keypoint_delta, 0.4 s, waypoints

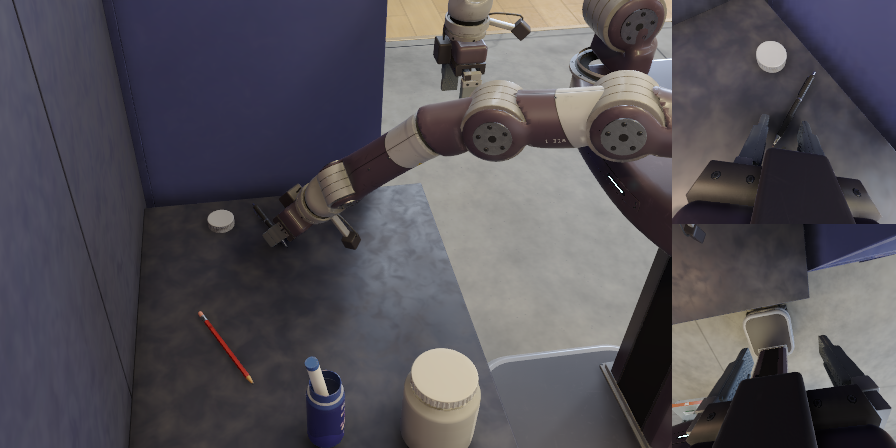R 207 697 1103, 0 100 0, -15 0 99, 94. L -98 918 1015, -48 79 39, 62 0 78, 42. Camera 944, 0 66 75, 100 0 0

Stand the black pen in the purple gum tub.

R500500500 L494508504500500500500500499
